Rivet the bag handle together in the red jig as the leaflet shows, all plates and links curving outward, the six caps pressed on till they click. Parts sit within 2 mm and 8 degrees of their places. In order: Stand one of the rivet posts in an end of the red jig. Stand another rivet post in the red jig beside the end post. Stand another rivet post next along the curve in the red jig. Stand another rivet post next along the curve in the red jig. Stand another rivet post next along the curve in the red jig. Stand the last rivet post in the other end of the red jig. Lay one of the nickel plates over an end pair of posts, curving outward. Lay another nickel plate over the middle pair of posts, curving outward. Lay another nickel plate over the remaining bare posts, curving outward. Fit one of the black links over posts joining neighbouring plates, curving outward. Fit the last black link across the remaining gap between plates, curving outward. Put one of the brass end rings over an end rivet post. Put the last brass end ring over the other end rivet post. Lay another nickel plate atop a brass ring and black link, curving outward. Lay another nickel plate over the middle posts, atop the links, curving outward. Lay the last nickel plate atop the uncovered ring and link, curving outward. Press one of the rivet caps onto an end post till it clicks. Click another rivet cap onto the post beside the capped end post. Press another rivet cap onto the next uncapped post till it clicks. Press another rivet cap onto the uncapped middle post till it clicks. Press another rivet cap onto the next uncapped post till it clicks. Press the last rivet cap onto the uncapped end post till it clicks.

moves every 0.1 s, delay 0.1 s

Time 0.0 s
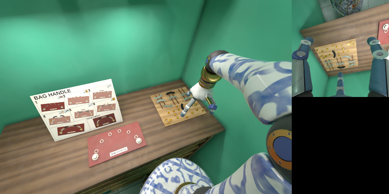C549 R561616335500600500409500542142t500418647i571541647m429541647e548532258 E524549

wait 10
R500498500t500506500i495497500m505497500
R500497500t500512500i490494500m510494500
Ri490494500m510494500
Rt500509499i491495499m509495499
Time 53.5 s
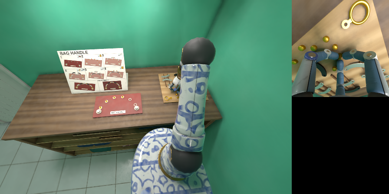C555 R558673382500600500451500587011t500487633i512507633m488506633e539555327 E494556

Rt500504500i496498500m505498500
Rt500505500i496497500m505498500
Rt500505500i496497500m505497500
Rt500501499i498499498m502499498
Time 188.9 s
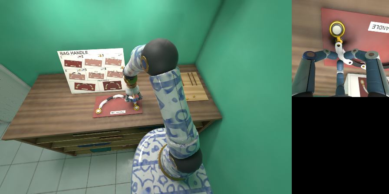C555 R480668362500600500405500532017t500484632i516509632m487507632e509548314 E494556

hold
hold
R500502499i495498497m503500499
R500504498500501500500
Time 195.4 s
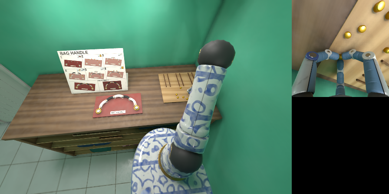C555 R589673370500600500490500599010t500487633i511506633m488507633e553555325 E494556

R500499500t500503498
R500493500
R500485500t500503499m504497498
R498478499t500504498i495497497m505497497
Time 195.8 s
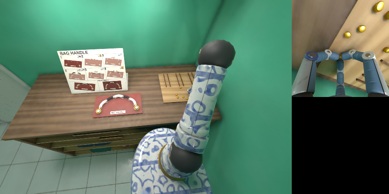C555 R589671370500600500490500599009t500488632i510506632m489506632e552553323 E494556

R494475499m506497497
R483478497t500505497i494497496m507497496
R470483495
R459489494m507496495
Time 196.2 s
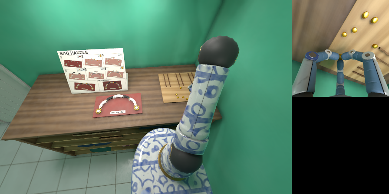C555 R584662369500600501490499599008t500488632i510506632m489506632e546547318 E494556

R452494492i494496495
R448497491
R446499491500501500500
R446500491
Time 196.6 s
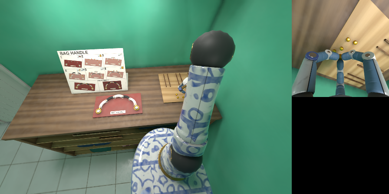C555 R563660366500600501490499599008t500488632i510506632m489506632e536542312 E494556

R446500492
R445499491
R445499491
R445500491
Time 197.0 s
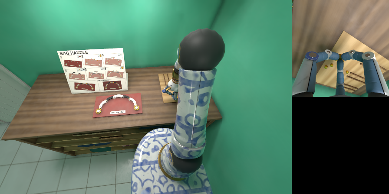C555 R540660363500600501491499600008t500488632i510506632m489506632e527539306 E494556

R446500491
R446500491
R446500491
R445500491
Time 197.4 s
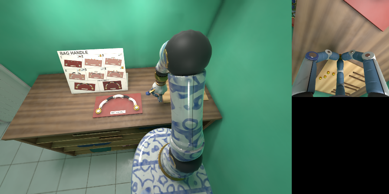C555 R516660359500600501491499600008t500488632i510506632m489506632e518538303 E494556

R445500491
R448501492e476505495
R452502492
R459506493
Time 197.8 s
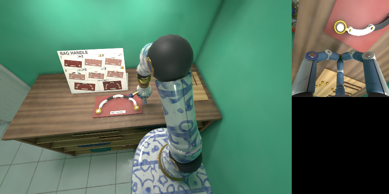C555 R493660356500600501491499600008t500488632i510506632m489506632e508540301 E494556

R469510495t500505496i495496496m508497495
R483512497
R495510499
R500506500
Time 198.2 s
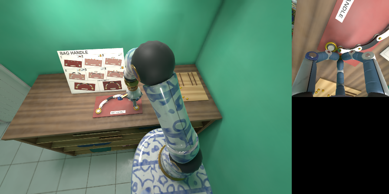C555 R482664354500600501490499600008t500488632i510506632m489506632e503543303 E494556

R501503500
hold
hold
hold
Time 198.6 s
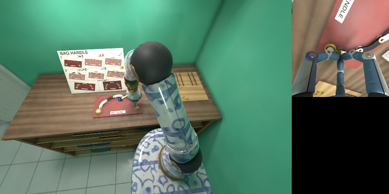C555 R482666354500600501490499600008t500488632i510506632m489507632e503543303 E494556

R500504500
R501509499
R501509499
R500506500
